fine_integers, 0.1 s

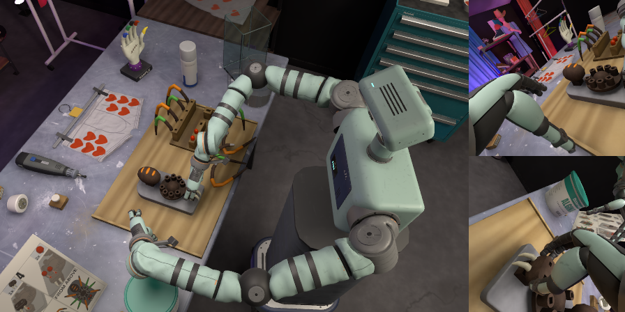R 512 -35 1053, 19 -6 -98, 31 95 0, 39, tips 10 11 104, 20 61 105, 4 63 104. L 633 126 1127, -5 -40 -92, -62 73 -28, 81, tips 13 10 103, 18 -89 104, 3 -90 105. Base. Camera 401 546 2173, -2 -55 -83, -100 -3 5
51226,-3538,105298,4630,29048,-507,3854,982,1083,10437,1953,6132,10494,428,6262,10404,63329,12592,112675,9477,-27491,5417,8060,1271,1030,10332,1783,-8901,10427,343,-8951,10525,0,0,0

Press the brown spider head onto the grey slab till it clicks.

51153,-3593,104839,4505,29191,-618,2392,1282,3083,10137,1853,5232,10294,528,5362,10204,63462,12582,112626,9470,-27487,5421,8060,1269,1029,10332,1784,-8900,10427,343,-8949,10526,-4,24,2
